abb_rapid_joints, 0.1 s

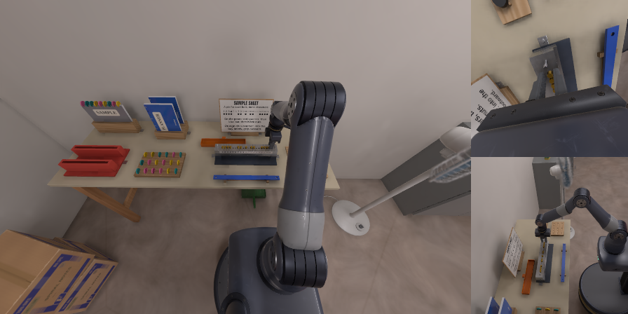R joints 4 49 72 0 59 -93, 585 -38 97, 0 0 -100, -100 2 0, 18. Torso joints 505. Base. Head 0 52. Camera 17 153 723, 61 0 -79, 0 -100 0
MoveAbsJ [4.2,48.9,72.5,0.1,58.8,-93.3], vmax, fine, tool0;
g_MoveTo 18.2;
Set_torso [504.7];
Set_base [0.0,0.0,0.0];
Set_head [-0.1,52.0];

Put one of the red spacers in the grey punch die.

MoveAbsJ [5.1,47.4,71.1,0.0,61.8,-94.2], vmax, fine, tool0;
g_MoveTo 27.5;
Set_head [-0.2,52.0];
